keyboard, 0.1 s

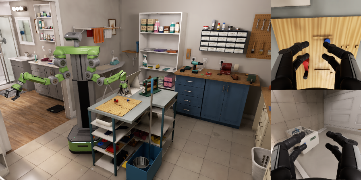R -1235 703 1628, -42 71 -57, -41 -71 -57, 53, tips 19 -34 146, 18 35 146, -18 35 146, -18 -34 146. L -128 801 1987, 6 99 8, 84 -1 -54, 35, tips 19 25 147, 18 -25 147, -18 -25 147, -18 25 146. Base. Camera 896, 0 35 94, 100 -1 0

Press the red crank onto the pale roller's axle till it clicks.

L> a19 f1 s13 k6 q1 j4
